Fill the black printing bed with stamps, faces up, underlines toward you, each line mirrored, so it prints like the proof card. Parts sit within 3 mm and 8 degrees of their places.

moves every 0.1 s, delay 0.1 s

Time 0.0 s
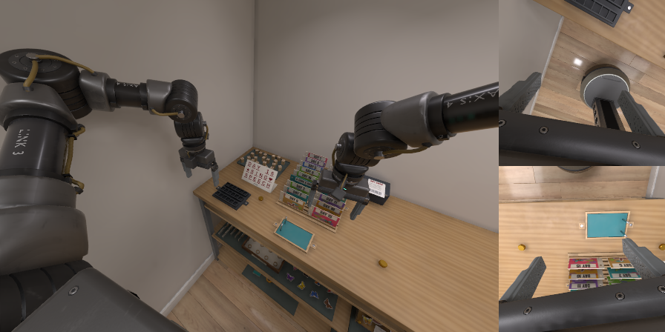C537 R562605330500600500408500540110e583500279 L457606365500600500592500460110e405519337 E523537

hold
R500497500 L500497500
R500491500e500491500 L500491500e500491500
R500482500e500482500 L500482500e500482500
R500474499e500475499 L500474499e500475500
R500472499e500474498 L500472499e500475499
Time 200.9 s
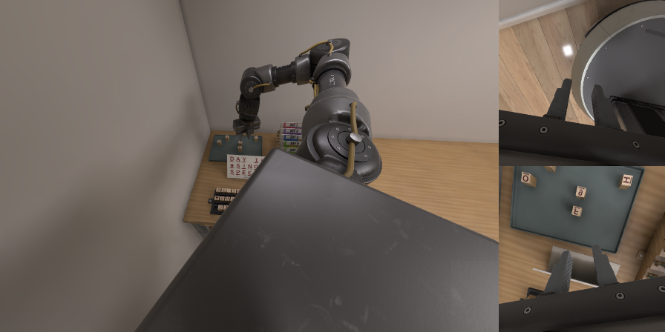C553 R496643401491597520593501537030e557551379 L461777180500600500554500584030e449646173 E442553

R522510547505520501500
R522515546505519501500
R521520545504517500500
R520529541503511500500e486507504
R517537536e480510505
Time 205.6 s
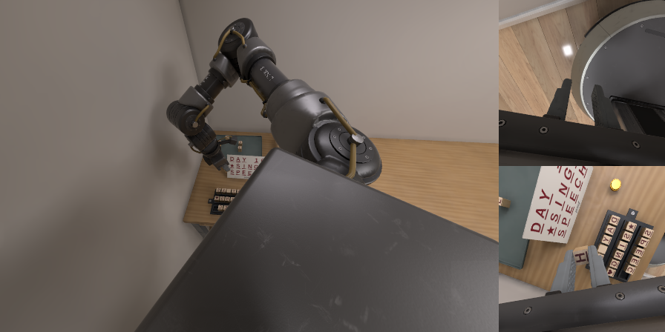C553 R475643352527595514544500410019e496541376 L461777180500600500554500584030e450646173 E442553

R477518445500526500500e459521480
R478527449499526500500e464527480
R481535455499525500500e472534482
R486542467499520500500e480539485
R491545479500514501500
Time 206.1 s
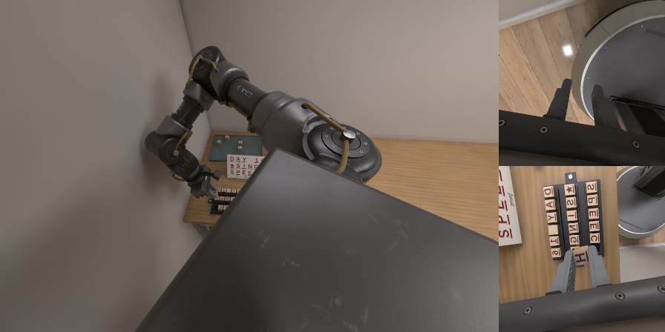C553 R465656328530595501502500400019e477553366 L461777180500600500554500584030e449646173 E442553

R496538491500507501500
R499529497e500525496
R500517500e503517499
R500510500e502511499
Re501503500
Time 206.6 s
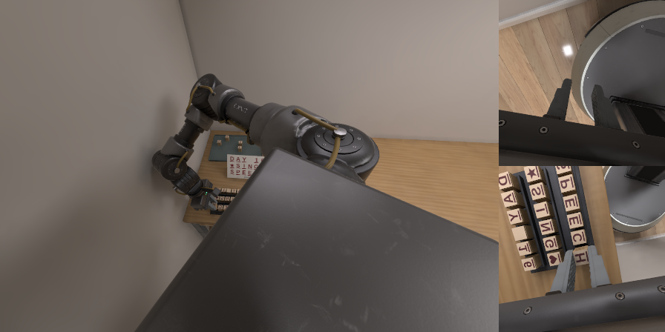C553 R463670324530595498493500400019e474568362 L461777180500600500554500584030e449646172 E442553

hold
hold
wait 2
R501501500
R501502500
R501504500
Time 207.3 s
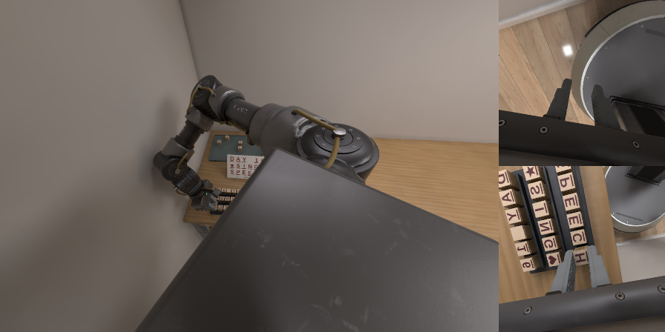C553 R463671324530596498493500400019e474569362 L461777180500600500554500584030e449646173 E442553

R500505500
R500506500
R500506500
R500506500
R499505500
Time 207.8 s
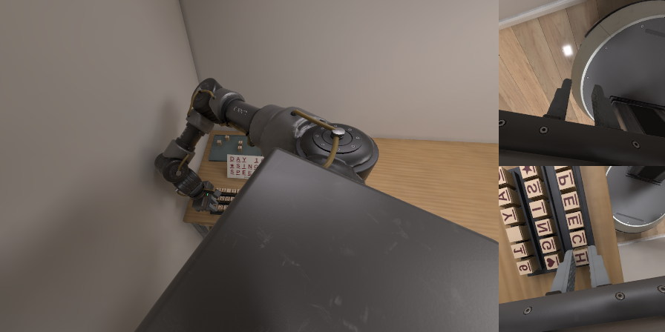C553 R464674324530595498493500400019e474571362 L461777180500600500554500584030e449646173 E442553

R499503500
hold
hold
R500500500500500500511
hold
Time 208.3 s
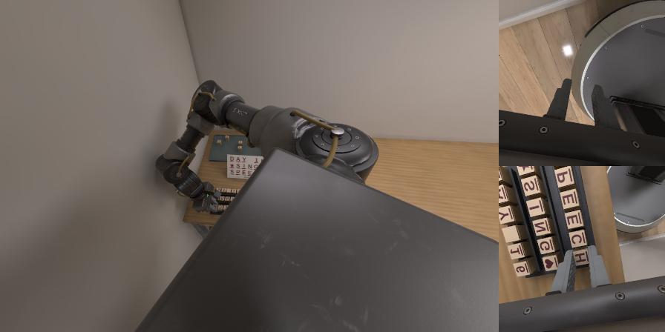C553 R463675324530595498493500400019e474572362 L461777180500600500554500584030e449646173 E442553

hold
hold
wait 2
R500487499
R500474500500500501540
R501462501500500503540
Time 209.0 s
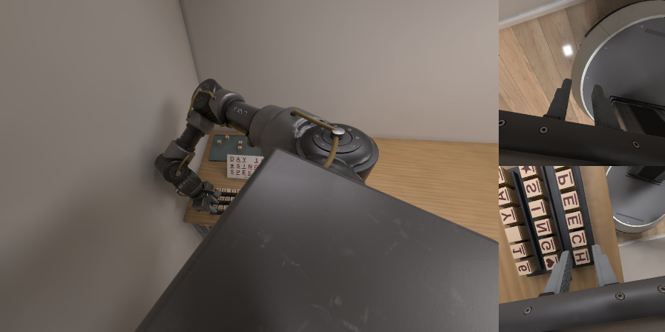C553 R463672324530595498493500400030e474571362 L461777180500600500554500584030e449646173 E442553

R504457502500500504540
R508454503501500508540e518464517
R514454505501500510540
R522458508501500512537
R530464511500500512500
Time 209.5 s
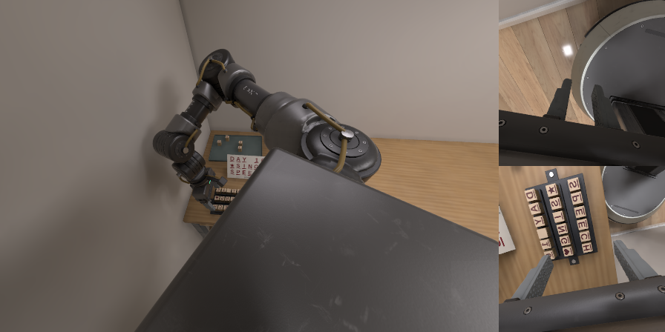C553 R467651325518598499494500400094e482555369 L461777180500600500554500584030e449646173 E442553

R536475514500501512500
R538483515500500511500
R529491511501500507500e541494513
R518496506e521492506
R508500498499499500500e498476498
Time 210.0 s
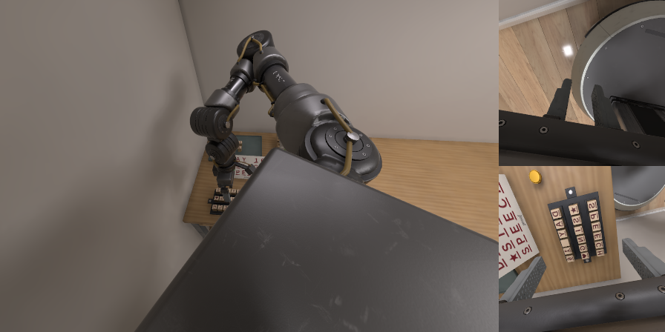C553 R482641331500600500493500400110e506548380 L461777180500600500554500584030e448646172 E442553

R506501498e483454490
R507499504500500500500e477443484
R506498507501501501500e488462489
hold
R502500501
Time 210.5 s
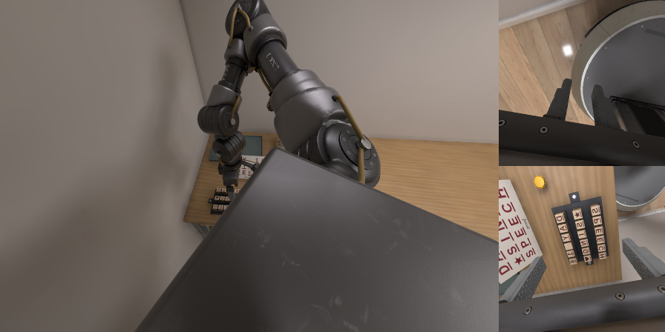C553 R486641333499600500493500400110e502530376 L461777180500600500554500584030e449646173 E442553

hold
hold
hold
hold
hold
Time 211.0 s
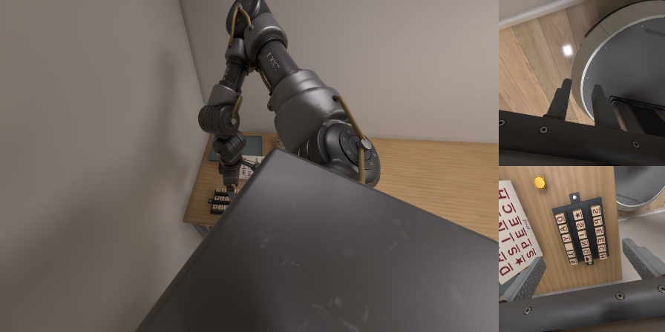C553 R486641333499600500493500400110e503530376 L461777180500600500554500584030e449646173 E442553

hold
hold
hold
hold
hold
hold
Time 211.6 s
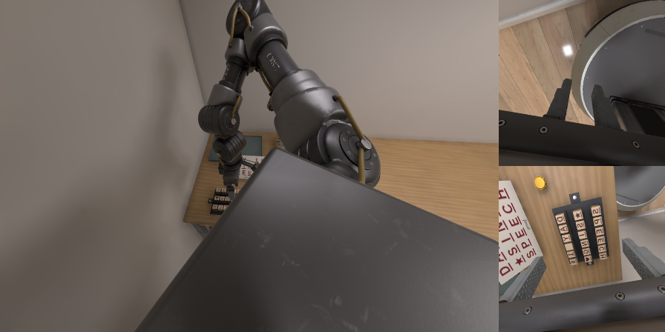C553 R486641333499600500493500400110e503530376 L461777180500600500554500584030e449646173 E442553

hold
hold
hold
hold
hold
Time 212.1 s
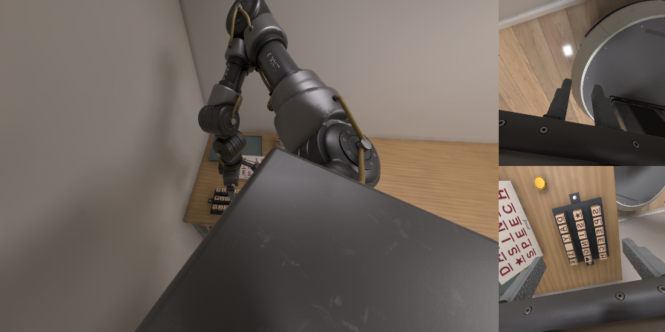C553 R486641333499600500493500400110e503530376 L461777180500600500554500584030e449646173 E442553

done
